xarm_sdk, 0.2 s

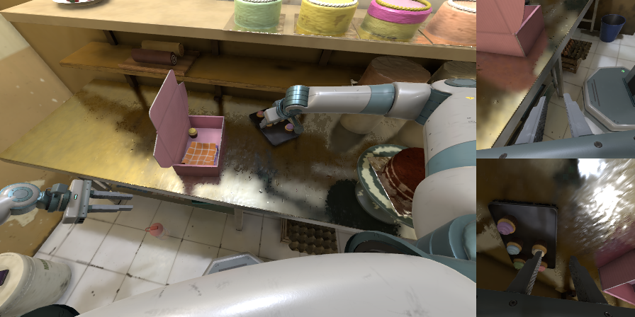R 674 -267 111, 53 6 -84, -18 98 -4, 55. L 445 335 38, 10 -70 -70, -99 -14 0, 33. Base. Head -12 54. Camera 126 -14 661, 57 -12 -81, -20 -98 0
right.set_servo_cartesian([674.1, -266.9, 110.8, -177.0, 32.2, -168.1])
right.set_gripper_position(363)
left.set_servo_cartesian([445.1, 334.9, 38.2, -179.9, -45.2, -82.0])
left.set_gripper_position(221)
base.move(0.0, 0.0, 0.0)
head.move(-11.5, 54.3)

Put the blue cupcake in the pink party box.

right.set_servo_cartesian([685.3, -293.0, 104.6, -177.2, 34.8, -178.2])
left.set_servo_cartesian([445.1, 335.1, 38.1, -180.0, -45.2, -82.0])
base.move(0.0, -0.1, 0.0)
